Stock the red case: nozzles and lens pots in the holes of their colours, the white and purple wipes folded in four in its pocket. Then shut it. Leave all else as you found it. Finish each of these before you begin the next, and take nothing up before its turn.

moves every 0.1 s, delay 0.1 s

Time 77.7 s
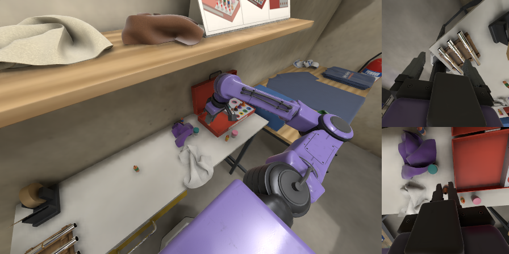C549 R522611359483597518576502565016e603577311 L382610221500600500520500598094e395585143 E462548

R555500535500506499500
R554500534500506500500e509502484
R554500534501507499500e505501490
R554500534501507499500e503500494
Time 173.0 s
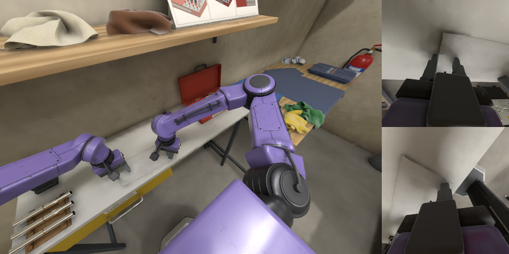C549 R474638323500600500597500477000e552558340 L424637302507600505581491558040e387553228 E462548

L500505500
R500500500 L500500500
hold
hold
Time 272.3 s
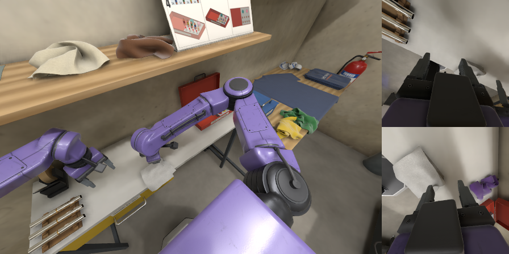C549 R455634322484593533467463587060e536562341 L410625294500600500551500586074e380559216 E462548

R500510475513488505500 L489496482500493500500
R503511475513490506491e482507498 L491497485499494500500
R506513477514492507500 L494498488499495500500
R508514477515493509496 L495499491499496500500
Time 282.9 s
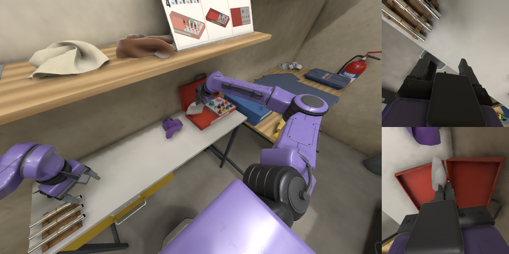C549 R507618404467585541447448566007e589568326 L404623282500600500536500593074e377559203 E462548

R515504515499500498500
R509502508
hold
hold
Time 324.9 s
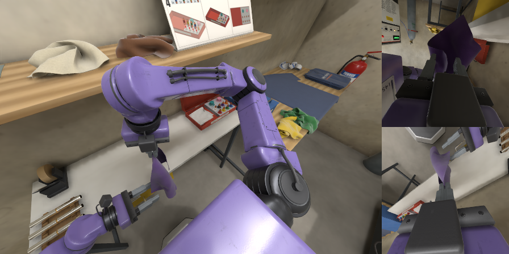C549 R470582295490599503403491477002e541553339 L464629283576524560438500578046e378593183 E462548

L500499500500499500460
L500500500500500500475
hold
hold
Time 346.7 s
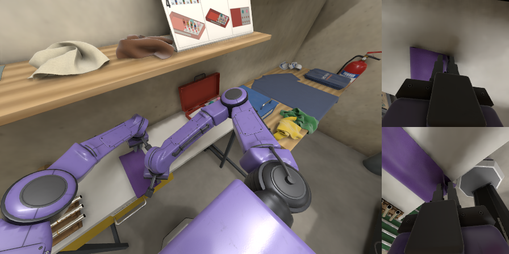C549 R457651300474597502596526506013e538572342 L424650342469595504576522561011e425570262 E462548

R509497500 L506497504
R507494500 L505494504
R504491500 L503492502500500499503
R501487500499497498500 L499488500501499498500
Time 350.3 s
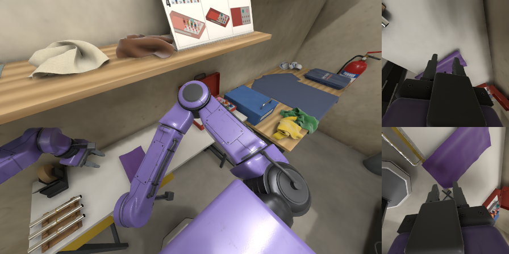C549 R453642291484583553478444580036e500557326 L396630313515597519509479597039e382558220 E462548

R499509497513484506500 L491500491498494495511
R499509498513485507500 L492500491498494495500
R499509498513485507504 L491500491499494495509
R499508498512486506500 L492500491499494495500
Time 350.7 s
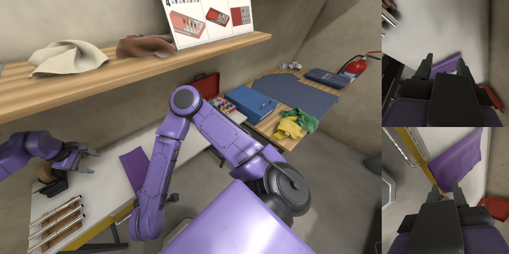C549 R453645290467572561468431565036e495558321 L392630309520596519500481598061e380559217 E462548

R500507498511487506500 L493500492499495496504
R500505498508491504500 L495500494499496497500
R500503499505494503500 L496500496499497498500
hold
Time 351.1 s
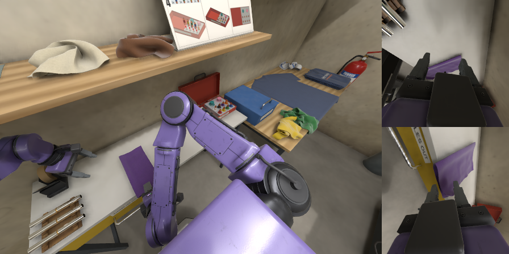C549 R453648289452560564465420549040e490559316 L390630306524595519493482598074e379560214 E462548

R500501500
Re501502503
hold
hold
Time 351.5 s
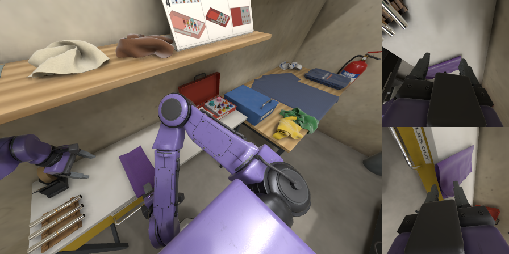C549 R452648289450559564465419547040e489560316 L389630306524595519491483598074e379560213 E462548

hold
R500503501501500500504
R500506501501499500503
R499511503
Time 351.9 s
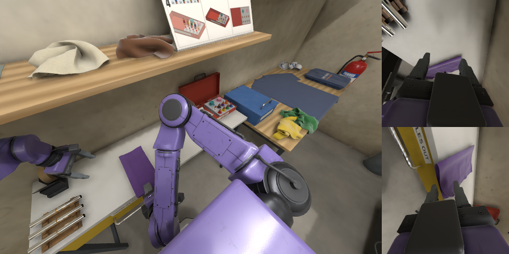C549 R452649289450559564465419547044e489560316 L389630306524595519491483598074e379560213 E462548

R498513504501498500500
R496512507
R494509509
R492505510e505505506
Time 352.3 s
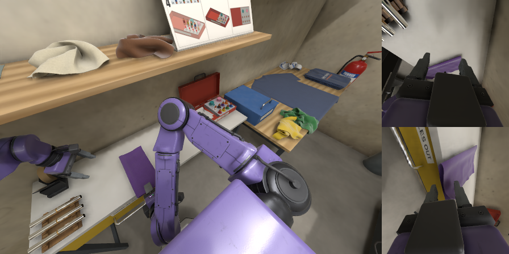C549 R452653291449558564464418545043e488563315 L389630306524595519491483598074e379560213 E462548

R492503510
R494502508500500500500
R496501506
R498500503
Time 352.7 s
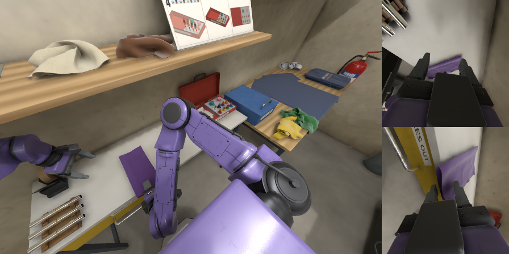C549 R449654294449558564464418545043e490563317 L389630306524595519491483598074e379560213 E462548

R499499501500500500488
R500498499
R502497497500500500482
R503496496
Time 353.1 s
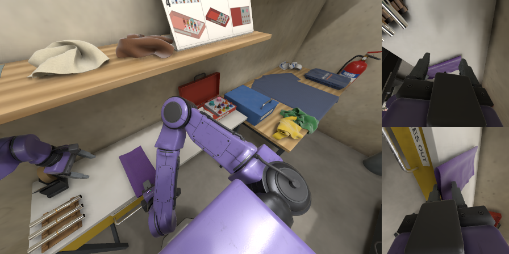C549 R448654295449557564464418544031e490563318 L389630306524595519491483598074e379560213 E462548

R504495495500500500490
R504497495
R504498495500500500495
R503499496500500500495
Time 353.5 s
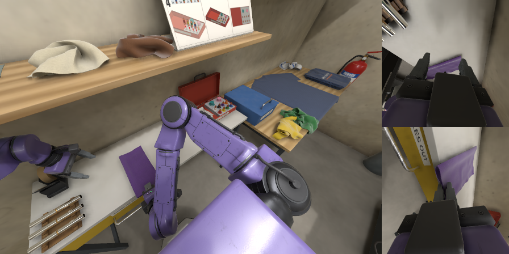C549 R450653293449558564464418545009e490562317 L389630306524595519491483598074e379560213 E462548

R503501497500500500500
hold
hold
hold
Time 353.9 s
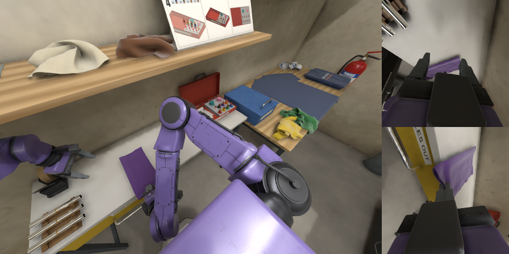C549 R450652292449557564464418544003e489562316 L389630306524595519491483598074e379560213 E462548

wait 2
R498496503499500499500
R496491506497500498500
R493484509495501497500
R492481511494501495500
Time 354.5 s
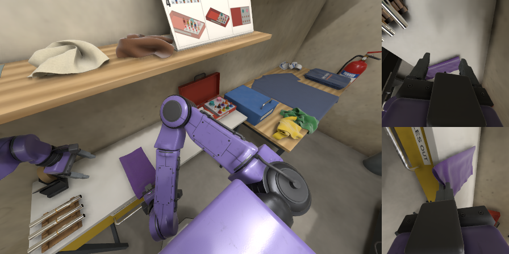C549 R450651293449558563463419545003e490561318 L389630306524595519491483598074e379560213 E462548

R489480515492500494500e530483521
R487483517491500493500e532487522
R485485519490500493500e533491522
R485487519490500492500
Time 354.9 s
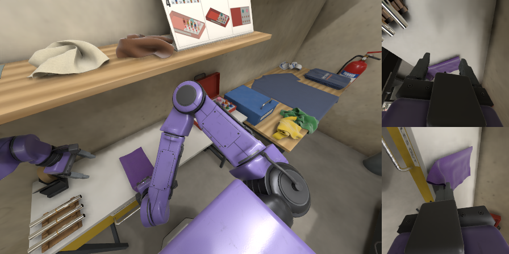C549 R446645298454567558458426552003e500555325 L389630306524595519491483598074e379560213 E462548

R485488519489500492500
R485489519489500491500
R485491520489500491500
R484492521488499491500
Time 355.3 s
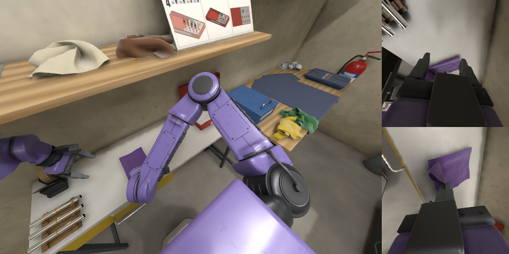C549 R441641304462578549451438561003e509552330 L389630306524595519491483598074e379560213 E462548

R484496521487500491500e513509509
R484498521486500490500
R484502520485500489500
R484503520485500489500
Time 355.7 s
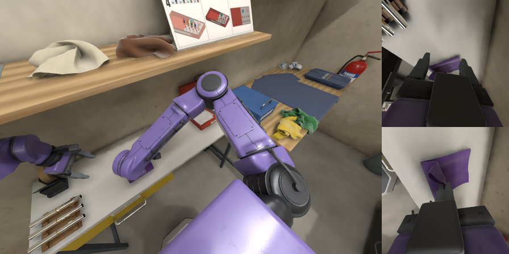C549 R435639312472589536445454570003e514554333 L389630306524595519491483598074e379560213 E462548

R484505520485500489500
R484506520486500489500
R484507520486499489500
R485509519487499490500e483523496
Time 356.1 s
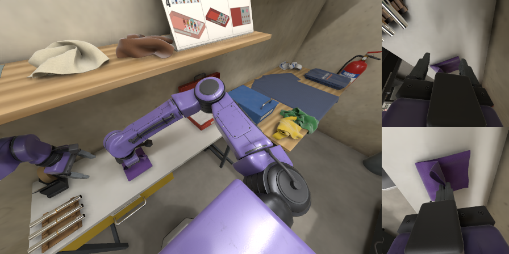C549 R429640319485597519440476576003e512559334 L389630306524595519491483598074e379560213 E462548

R487510518488500491500
R488511515490500492500
R491509512492500494500
R493506508495500496500
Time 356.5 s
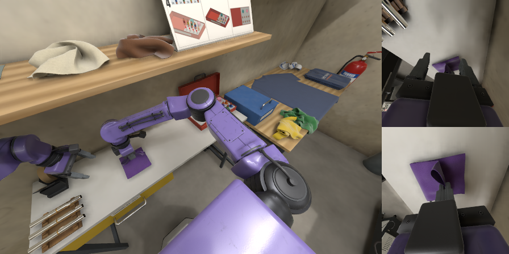C549 R424644325498600503438496578003e506567331 L389630306524595519491483598074e379560213 E462548

R497503505
R499501501499500500500
hold
hold
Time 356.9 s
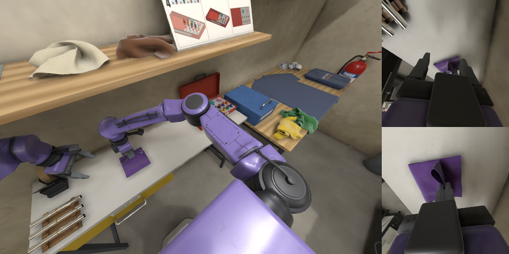C549 R422645328501600499438502578003e503570330 L389630306524595519491483598074e379560213 E462548

hold
R498501502499500499500
R497502504498500497500
R495503506496500496500
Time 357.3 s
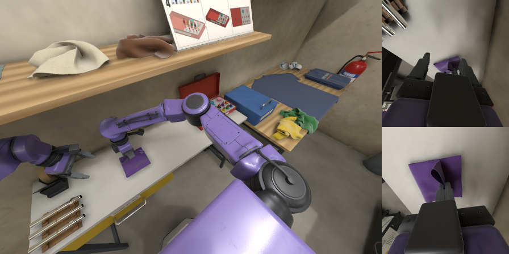C549 R422646328501600498438502578003e503570330 L389630306524595519491483598074e379560213 E462548

R493504507494500495500
R493505508493500495500
R493506508493500495500
R494506507495500495500
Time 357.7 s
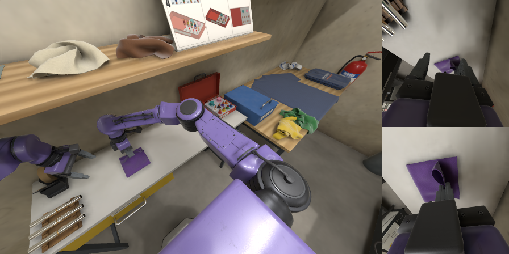C549 R420647330507599491438511578003e497574326 L389630306524595519491483598074e379560213 E462548

R495507506496500496500
R497506504497500497500
R498504503498500498500
hold
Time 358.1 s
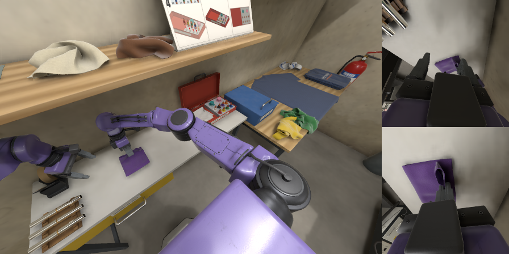C549 R418649332512598485439519577003e491578320 L389630306524595519491483598074e379560213 E462548

hold
hold
hold
hold
R499500502499500500511
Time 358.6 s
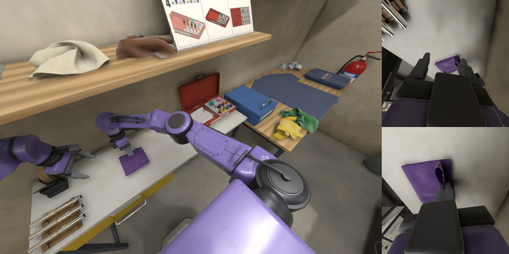C549 R418650333513598485439520576003e489579318 L389630306524595519491483598074e379560213 E462548

R498499504500500501525
R496499506504500504500
R495498507509500507500
R496499505510500508500
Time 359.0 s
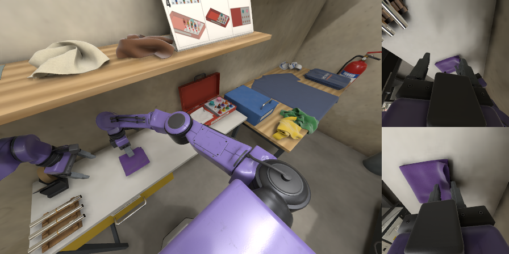C549 R417650334511599487438517577028e490579318 L389630306525595519491483598074e379560213 E462548

R498500503509500507500
R497500504507500506500
R495500507506500505500
R491500512507500506500e503500504
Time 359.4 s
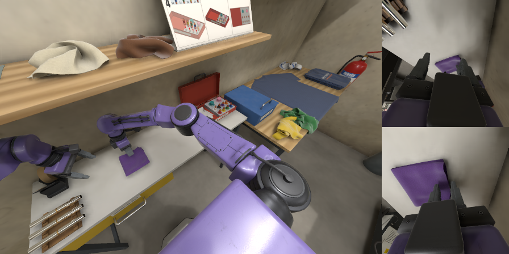C549 R415650336502600498437503578028e494575323 L389630306524595519491483598074e379560213 E462548

R490499514509500507500e503500504
R492495514508500506500
R497489512506500505500
R502486507504500503500
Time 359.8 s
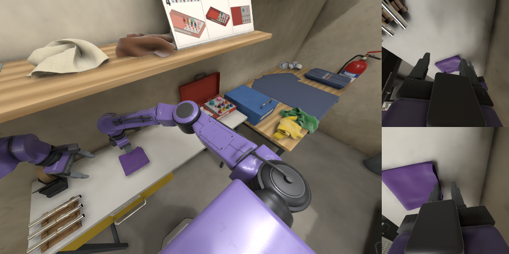C549 R412648340495600507438491578028e496574324 L389629306524595519491483598074e379560213 E462548

R506485502503500502500
R509486498502500501500
R511487496501500501500
R511489496
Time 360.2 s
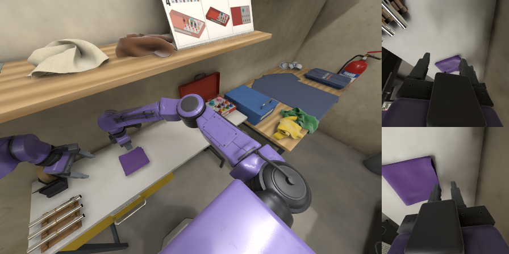C549 R414643341492599511438487577028e499569327 L389629306524595519491483598074e379560213 E462548

R510490496
R508492497500500500500
R506494497
R503497498
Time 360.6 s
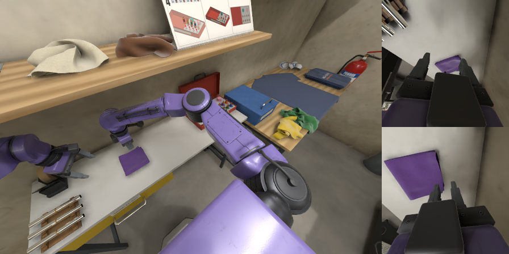C549 R418639340492599511438486577028e504565330 L389629306524595519491483598074e379560213 E462548

hold
R500499500
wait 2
R506497500501500501500 L503502501499497501500
R513495500502500502500 L507504503497494502500
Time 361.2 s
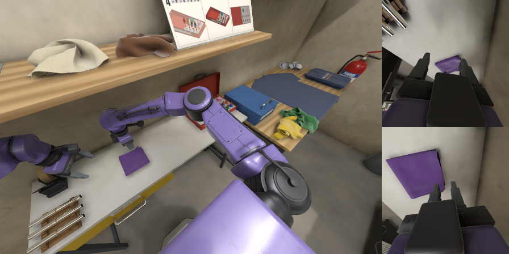C549 R418639340492599511438486577028e504564330 L389629306524595519491483598074e379560213 E462548

R522492500503500503500e526489513 L512507504495489503500
R528490499504500503500e531488514 L515508506493487504500
R530489499504500504500 L516510507492485505500
R531489497504500504500 L516511507492485505500
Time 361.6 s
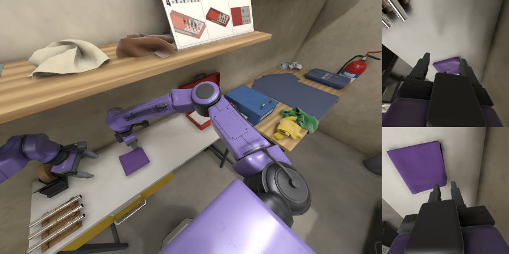C549 R425637340489598514438482577028e512561334 L393632307520597516481488597074e380559216 E462548

R530491494505500504500 L515511506493484505500
R529493489506500504500 L515511505494485505500
R526496483506500504500e526490504 L514510504494486505500
R524499479506500505500 L513511504495487504500
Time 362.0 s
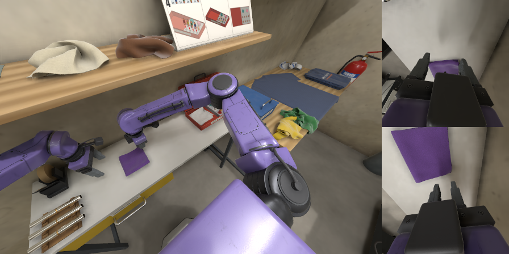C549 R435634338483596521440473575028e524556337 L398636309511599510463495593074e384558224 E462548

R522500477507500505500 L512511505495487504500
R522501477507500505500 L512511504496487504500
R522500477507500505500e514493500 L512511504495488504500
R522500477507500505500 L511511503496488504500
